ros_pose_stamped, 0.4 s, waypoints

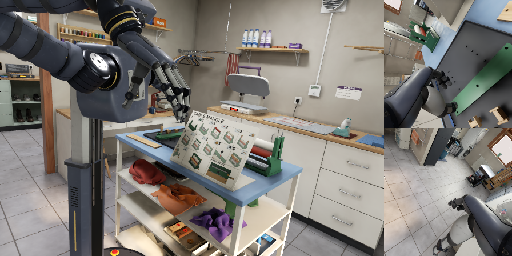R 392 -444 416, 0 0 -100, 100 0 0, 96, tips 15 -12 123, 21 106 124, 4 106 125, -13 107 122, -28 104 102. L 74 731 128, 12 34 -93, -83 54 9, 40, tips 15 -19 125, 23 -74 125, 6 -74 126, -10 -40 66, -21 -39 59. Base. Camera 579 -872 499, -24 94 -24, 96 27 10
right_pose: {position: {x: 0.3921, y: -0.4441, z: 0.4158}, orientation: {x: -0.707, y: -0.707, z: 0.000, w: 0.001}}
right_gripper: {position: 0.0960}
right_thumb: {thumb_x: 0.0149, thumb_y: -0.0121, thumb_z: 0.1231}
right_index: {index_x: 0.0211, index_y: 0.1057, index_z: 0.1242}
right_middle: {middle_x: 0.0039, middle_y: 0.1063, middle_z: 0.1253}
right_ring: {ring_x: -0.0126, ring_y: 0.1067, ring_z: 0.1216}
right_little: {little_x: -0.0282, little_y: 0.1044, little_z: 0.1022}
left_pose: {position: {x: 0.0745, y: 0.7311, z: 0.1282}, orientation: {x: -0.461, y: 0.868, z: 0.125, w: 0.136}}
left_gripper: {position: 0.0397}
left_thumb: {thumb_x: 0.0152, thumb_y: -0.0193, thumb_z: 0.1246}
left_index: {index_x: 0.0234, index_y: -0.0740, index_z: 0.1255}
left_middle: {middle_x: 0.0061, middle_y: -0.0740, middle_z: 0.1255}
left_ring: {ring_x: -0.0098, ring_y: -0.0401, ring_z: 0.0660}
left_little: {little_x: -0.0213, little_y: -0.0392, little_z: 0.0595}
base: {forward: 0.0000, left: 0.0000, turn_left: 0.000}

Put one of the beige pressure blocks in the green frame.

right_pose: {position: {x: 0.3923, y: -0.4441, z: 0.4160}, orientation: {x: -0.707, y: -0.707, z: 0.000, w: 0.000}}
right_thumb: {thumb_x: 0.0149, thumb_y: -0.0120, thumb_z: 0.1231}
left_pose: {position: {x: -0.0175, y: 0.7483, z: 0.0672}, orientation: {x: -0.458, y: 0.860, z: 0.108, w: 0.198}}
left_gripper: {position: 0.0401}
left_thumb: {thumb_x: 0.0153, thumb_y: -0.0190, thumb_z: 0.1246}
left_index: {index_x: 0.0234, index_y: -0.0743, index_z: 0.1260}
left_middle: {middle_x: 0.0060, middle_y: -0.0742, middle_z: 0.1256}
left_ring: {ring_x: -0.0097, ring_y: -0.0402, ring_z: 0.0665}
left_little: {little_x: -0.0209, little_y: -0.0386, little_z: 0.0595}
base: {forward: -0.0001, left: 0.0000, turn_left: 0.000}
